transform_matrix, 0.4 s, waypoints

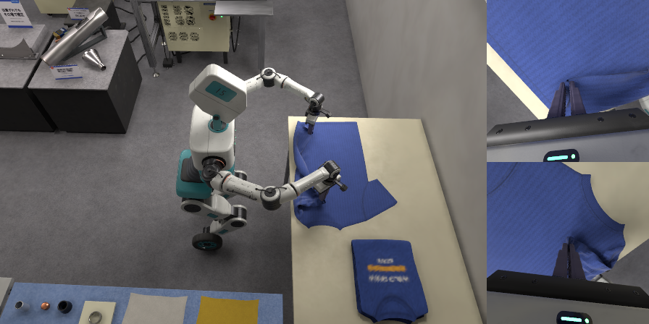R 584 -261 857, 0 0 -100, -81 -58 0, 4. L 574 198 817, 1 0 -100, -45 -89 0, 10. Base. Camera 230 -1132 2446, -2 56 -83, 100 1 -2
right matrix: 0.584 -0.812 0.002 0.584 -0.812 -0.584 -0.004 -0.261 0.004 0.001 -1.000 0.857; gripper: 0.004
left matrix: 0.891 -0.455 0.006 0.574 -0.455 -0.891 0.002 0.198 0.004 -0.004 -1.000 0.817; gripper: 0.010
base: 0.000 0.000 0.000

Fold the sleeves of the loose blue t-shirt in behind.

right matrix: 0.584 -0.812 0.001 0.584 -0.812 -0.584 -0.004 -0.261 0.004 0.001 -1.000 0.857; gripper: 0.000
left matrix: 0.890 -0.455 0.004 0.572 -0.455 -0.890 0.003 0.194 0.002 -0.005 -1.000 0.816; gripper: 0.005
